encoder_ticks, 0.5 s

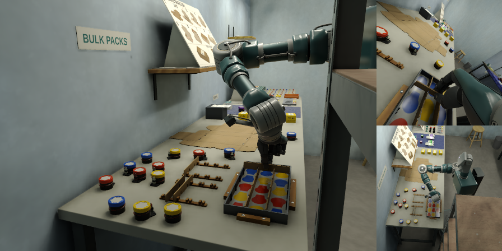R joints 87 14 -121 120 -83 101 36, 285 -82 44, -4 -12 -99, -31 -94 13, 0, tips 15 41 124, 24 52 125, 7 53 125, -10 43 56, -22 42 51. Torso joints 694. Base. Camera 427 739 367, 11 -97 -23, -99 -11 -3
3040,2202,676,3410,1108,3194,2458,0,15,41,124,24,52,125,7,53,125,-10,43,56,-22,42,51,694,0,0,2048

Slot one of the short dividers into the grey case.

3024,2202,665,3394,1091,3185,2446,0,21,80,101,18,31,114,4,35,113,-10,43,56,-22,42,51,693,0,0,2048
